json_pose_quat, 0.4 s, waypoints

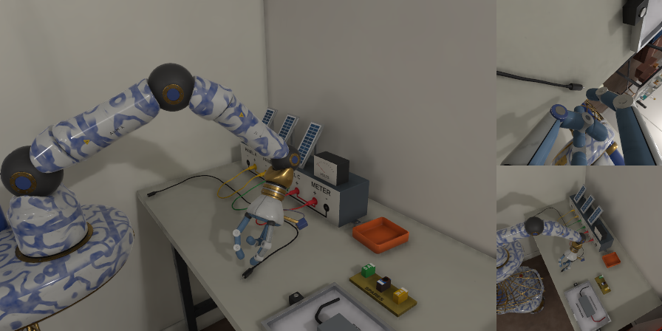R 441 -213 42, -60 -21 -77, -72 -28 64, 30, tips 0 28 102, 18 11 146, -18 10 147. Base. Camera 101 -825 579, 46 80 -40, 85 -52 -7
{"arm": {"position": [0.441, -0.213, 0.042], "rotation": [0.275, 0.774, -0.536, -0.197], "gripper": 0.030, "thumb": [0.000, 0.028, 0.102], "index": [0.018, 0.011, 0.146], "middle": [-0.018, 0.010, 0.147]}, "base": [0.000, 0.000, 0.000]}

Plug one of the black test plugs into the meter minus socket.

{"arm": {"position": [0.442, -0.216, 0.010], "thumb": [0.000, 0.028, 0.101], "middle": [-0.019, 0.010, 0.147]}}
